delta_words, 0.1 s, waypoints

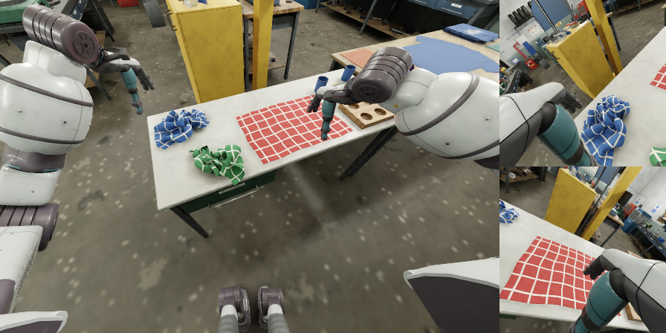R 249 415 473, 0 100 0, -9 0 100, 119, tips 21 -14 152, 30 130 154, 6 130 155. L -383 365 544, 0 100 0, 9 0 -100, 119, tips 21 13 152, 30 -130 154, 6 -130 154. Base. Camera 1444, 0 83 55, 100 0 0

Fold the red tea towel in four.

R away 1 tipaway 0 L up 1 tipaway 0 B512423526
